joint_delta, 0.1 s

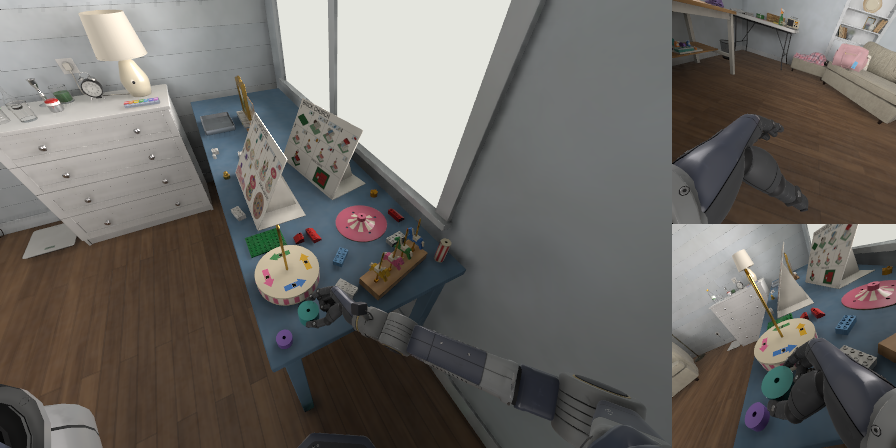R joints 47 40 -114 86 21 -6 90, 428 88 836, -12 86 -49, 99 14 0, 32, tips 15 13 124, 15 74 125, 6 44 68, -10 40 61, -21 39 55. L joints -42 -37 2 67 -28 -84 -134, 46 438 628, 37 67 -65, 87 -49 0, 96, tips 15 12 123, 21 -106 124, 4 -106 125, -13 -107 122, -28 -104 102. Torso joints 607. Base. Head 3 45. Camera 113 5 1471, 71 4 -71, 5 -100 0

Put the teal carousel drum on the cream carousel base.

R478518556559491420532486t501518497i502481496m500500498r500500499l500500499 L500501500498500501500500
